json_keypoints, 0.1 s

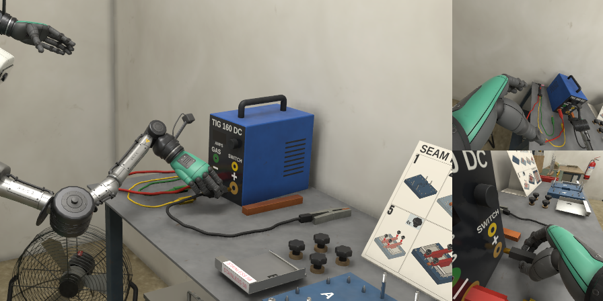R 748 -249 51, 55 5 -83, 23 -97 9, 19, tips 15 30 124, 24 64 125, 6 65 125, -11 42 56, -22 42 51. L 410 185 380, 49 -72 -49, -83 -56 -2, 96, tips 15 12 123, 21 -106 124, 4 -106 125, -13 -107 122, -28 -104 102. Base. Camera 143 -1715 663, 38 88 -30, 92 -39 4
{"right": {"points": [682.3, -255.1, 150.7, 743.9, -229.9, 48.9, 752.7, -268.0, 52.4], "thumb": [15.3, 30.4, 123.7], "index": [23.8, 64.3, 125.0], "middle": [6.1, 65.0, 124.8], "ring": [-10.5, 42.4, 56.0], "little": [-22.0, 42.1, 51.0]}, "left": {"points": [351.5, 271.3, 438.8, 362.2, 152.8, 378.8, 458.6, 217.3, 380.6], "thumb": [15.0, 12.0, 123.1], "index": [21.1, -105.6, 124.2], "middle": [4.0, -106.2, 125.3], "ring": [-12.6, -106.9, 121.5], "little": [-28.1, -104.4, 102.2]}, "base": [0.0, 0.0, 0.000]}

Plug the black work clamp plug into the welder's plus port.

{"right": {"points": [683.3, -255.0, 151.2, 746.4, -236.5, 50.0, 752.1, -260.5, 52.3], "thumb": [17.1, 50.0, 116.9], "index": [22.2, 53.7, 121.8], "middle": [5.9, 56.4, 121.2], "ring": [-10.3, 42.4, 56.0], "little": [-21.5, 41.9, 51.2]}, "left": {"points": [351.2, 271.6, 438.7, 362.0, 153.0, 378.8, 458.4, 217.6, 380.6]}, "base": [0.1, 0.1, 0.000]}
